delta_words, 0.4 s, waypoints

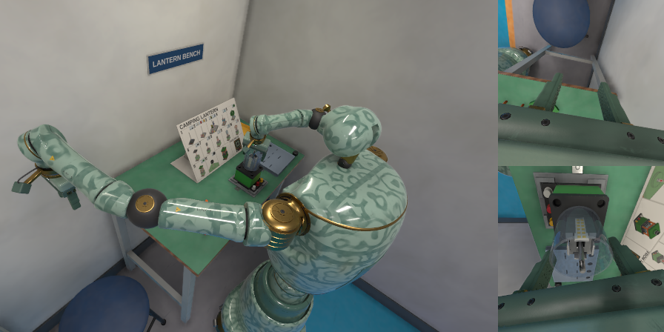R 175 748 883, 9 97 24, -94 0 34, 80. L -398 668 467, 0 100 0, -82 0 58, 54. Base. Camera 923, 14 67 73, 98 -20 0

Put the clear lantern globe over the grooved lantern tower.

R down 16 tipaway 0 close 1 L up 1 B500500500
